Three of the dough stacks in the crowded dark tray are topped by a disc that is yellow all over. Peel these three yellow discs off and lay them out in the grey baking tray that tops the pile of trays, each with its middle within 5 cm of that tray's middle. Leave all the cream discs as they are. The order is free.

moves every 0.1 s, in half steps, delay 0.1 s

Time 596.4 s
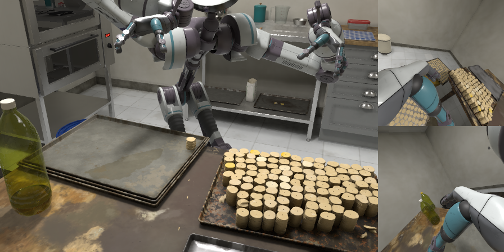C527 R459570531495547412400493502119t521486652i530630654m506630655e387521609 L619594569442558444422478558119t521513652i530370654m506370654e676637684

hold
Ri499500500m500498500
Ri497500500m500476498
Ri494500500m501446482
Ri493500499m502434454
Rm502454449
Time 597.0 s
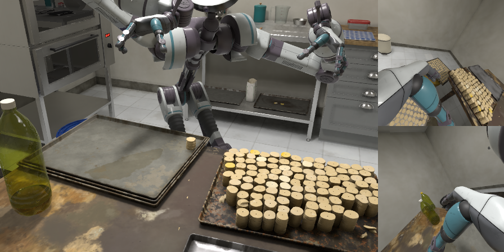C527 R459570531495547412400493502108t521486652i527630653m506601650e387521609 L619594569442558444422478558119t521513652i530370654m506370654e676637684

Rm502481465
hold
Rm500498492
Ri499499500m500500494
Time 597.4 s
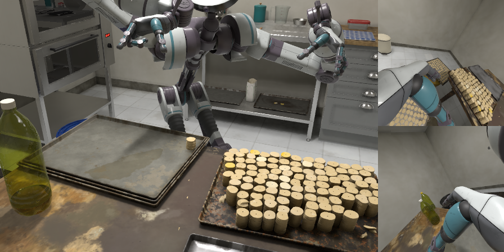C527 R459570531495547412400493502084t521486652i522626654m508555599e387521609 L619594569442558444422478558119t521513652i530370654m506370654e676637684

R503508494502500493500t500503501i499496501m500500496e503496503
R509522486502500482500t500507501i500494500e507490505
R509522486502500482500t500510501i500493499e507492505
Rt500510500i500492499
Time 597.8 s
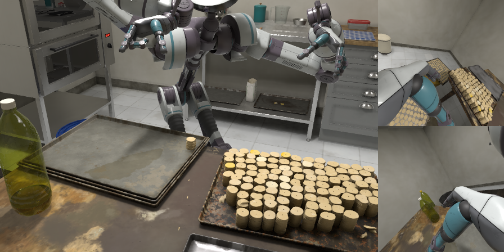C527 R460572530498548412400499502077t522490653i521620656m508554593e388520610 L619594569442558444422478558119t521513652i530370654m506370654e676637684

R500502500500500497500t500510500i500492499
Rt500510500i500491500
Rt500511500i500490500
Rt500511500i500489500
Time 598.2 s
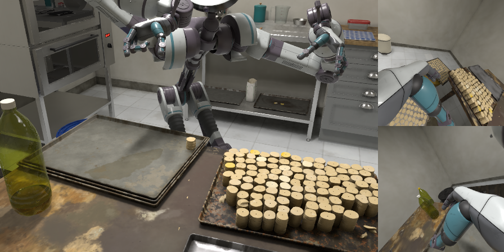C527 R461574529499548412400503502058t522503653i521608654m508554593e388520610 L619594569442558444422478558119t521513652i530370654m506370654e676637684

R501500499t500511500i500489500
R503506497502500496500t500511500i501489500
R505514493502502487500t500510500i501490500e499504496
R508524488502502479500t500510500i501490500e496510493
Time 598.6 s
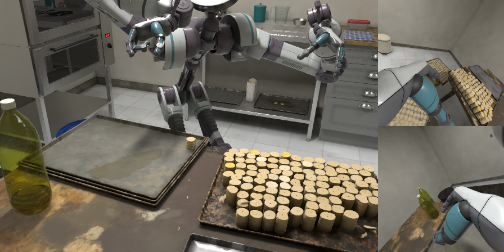C527 R461574529500548412400504502037t522517653i522594655m508554593e388520610 L619594569442558444422478558119t521513652i530370654m506370654e676637684

R515534484504504472500t500509500i501489500e496512487
R521546481506506462500t500510500i501489500e494518481
R524554478508508452500t500510500i501494500e491522481
R528560477509512445500t500510500i500496500e487526480
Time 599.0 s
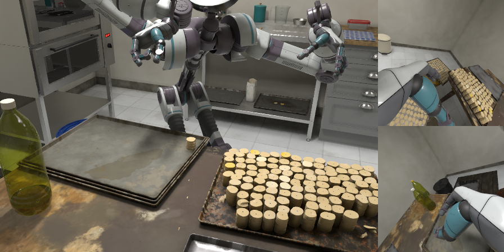C527 R464581526507550413403524506019t521529653i523581655m508554593e387522607 L619594569442559444422478558119t521513652i530370654m506370654e676637684

R535566479511516438500t500500499e487532477
R541568479516522431500t500507498i501489498m500500497e485536475
R545570481517530424500t500502500i500498500m500500499e483540475
R550568484520536419500m500500501e481546474
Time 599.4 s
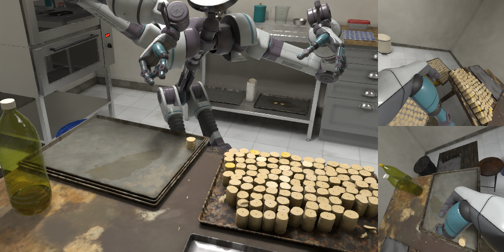C527 R472595521518550415424562521008t522536652i524575654m508554592e386528602 L619594569442559444422478558119t521513652i530370654m506370654e676637684

R554564485525542418500t500501501e478550474
R557558485529548413500t500503499i500496499m500500501e480552475
R560550483533556412500t501511497i502488497m500500496e477556475
R560540480536560412500t500499500i500501500m500500499e474560478
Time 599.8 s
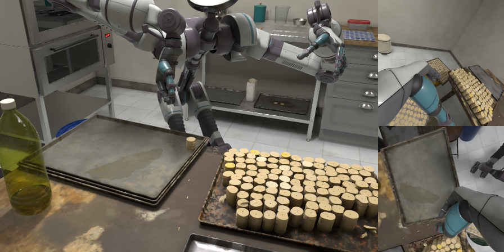C527 R483609518521551417483586549004t522539653i524574654m508554593e383536596 L619594569442559444422478558119t521513652i530370654m506370654e676637684

R559530476540562414500t500503500i500499500m500500499e475562479
R555520471545564416500t499496502i499508502m500500502e475562482
R548510464546566417500e475562485
R541500456547564418500
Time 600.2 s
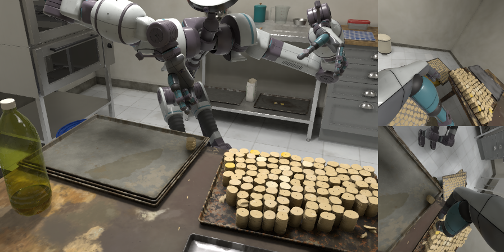C527 R496616513516563424557557559000t522543652i524571654m508554592e380546591 L619594569442559444422478558119t521513652i530370654m506370654e676637684

R532492449548562423500
R521488443547560427500
R511484438544556432500
R503482438541552435500
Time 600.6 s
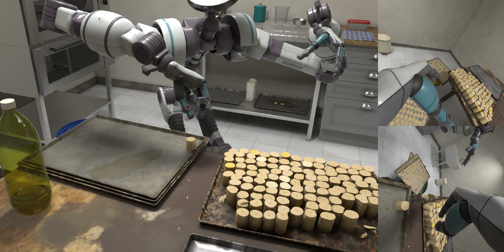C527 R503616503522577440595496530004t521540653i524576655m509554593e376556588 L619594569442559444422478558119t521513652i530370654m506370654e676637684

R493482439538548441500e482550498
R486484440533542448500
R481486444527536453500
R481490452521530461500
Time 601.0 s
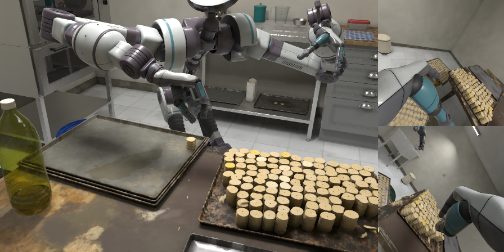C527 R503613491536581454588454488004t521540653i524576655m509554593e373565588 L619594569442559444422478558119t521513652i530370654m506370654e676637684

R482492462517524471500
R487494474511518479500
R491496484506510486500
R496498493
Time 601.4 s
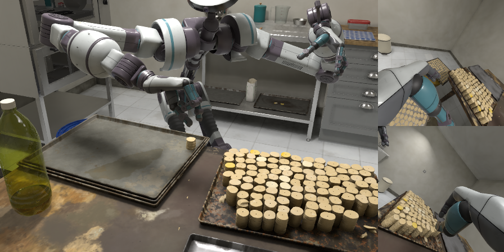C527 R500611483546578457572439466004t521540653i524576655m509554593e372569588 L619594569442559444422478558119t521513652i530370654m506370654e676637684

hold
hold
hold
hold
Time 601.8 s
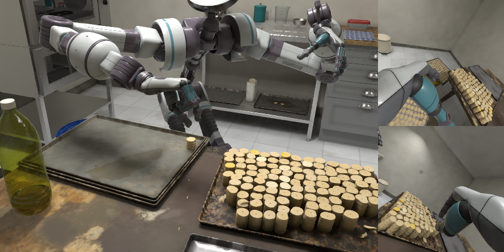C527 R499610482548577457569437464004t521540653i524576655m509554593e371570588 L619594569442559444422478558119t521513652i530370654m506370654e676637684

R500500500500502500500
R501498499
R504494499500500497500
R507488496500500494500
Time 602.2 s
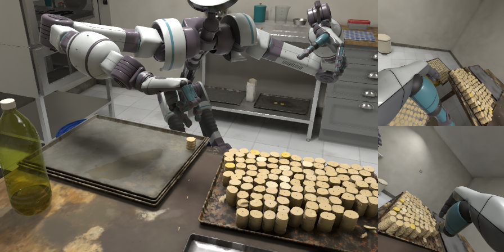C527 R500610482547577457569437464004t521540653i524576655m509554593e372569588 L619594569442558444422478558119t521513652i530370654m506370654e676637684

R506488495499502493500
R509484492499504490500
R510482493499504490500
R510478491500506489500
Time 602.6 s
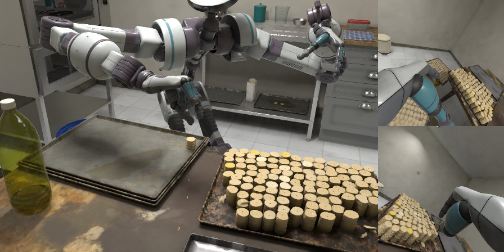C527 R501608481550574456565434463004t521540653i524576655m509554593e372571587 L619594569442559444422478558119t521513652i530370654m506370654e676637684

R510476488500508489500
R511478485500508489500
R509482483500510489500e506500492
R505484482503512489500e505508490
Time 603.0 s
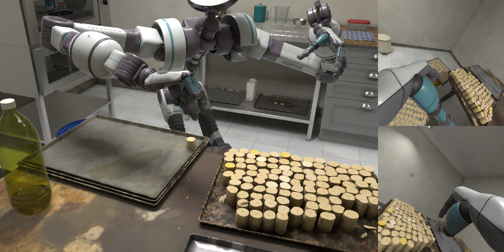C527 R503603478554571454559430460004t521540653i524576655m509554593e373570586 L619594569442559444422478558119t521513652i530370654m506370654e676637684

R504486480505514490500e505508490
R501490480507514490500e505510490
R502498482509514492500e505510490
R501500483509514495500e506504492
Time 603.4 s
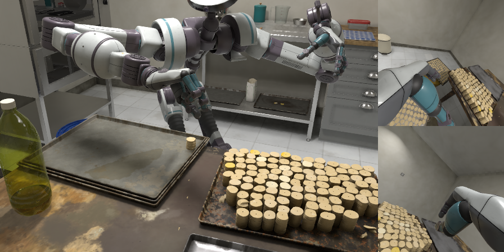C527 R504600474555568451550427453004t521540653i524576655m509554593e374571584 L619594569442559444422478558119t521513652i530370654m506370654e676637684

R499506484511514498500e507504490
R499512487513514499500e505510490
R499518490516514499500e506510489
R500522494517512501500e507504490
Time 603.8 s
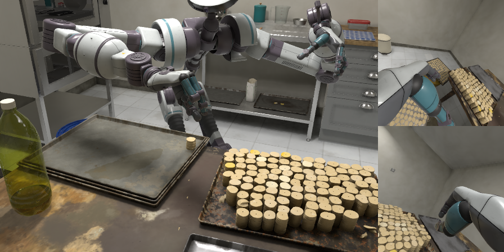C527 R504601470551571452541430441004t521540653i524576655m509554593e376572581 L619594569442559444422478558119t521513652i530370654m506370654e676637684

R500524500517508504500e506504492
R503526503518506505500e507504490
R504528507518504505500e507504490
R505530512518502505500e506504492
